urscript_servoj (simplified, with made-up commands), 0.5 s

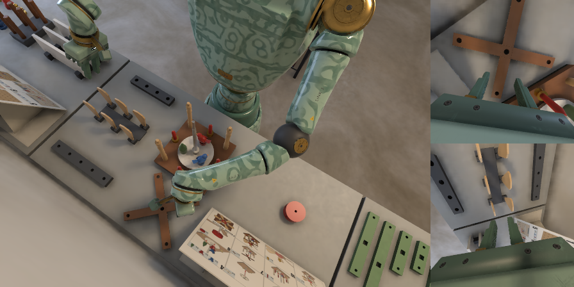R joints 93 71 -93 128 102 -104 -1, 416 -335 231, 23 -16 -96, 97 6 22, 24. L joints 57 14 -57 63 76 -92 20, 581 101 57, 15 -15 -98, -71 -70 0, 54. Torso joints 347. Base. Camera 642 237 832, -36 -18 -92, -54 84 5
right: servoj([1.6165, 1.2410, -1.6234, 2.2375, 1.7718, -1.8200, -0.0253])
right: rq_move(200)
left: servoj([0.9998, 0.2400, -0.9883, 1.0993, 1.3284, -1.6126, 0.3492])
left: rq_move(130)
set_torso([0.347])
set_base([0.000, 0.000, 0.0000])

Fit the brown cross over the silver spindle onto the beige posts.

right: servoj([1.6171, 1.2397, -1.6243, 2.2399, 1.7660, -1.8232, -0.0215])
left: servoj([0.9957, 0.2183, -0.9915, 1.0439, 1.3043, -1.5684, 0.3086])
set_base([0.000, 0.000, -0.0001])
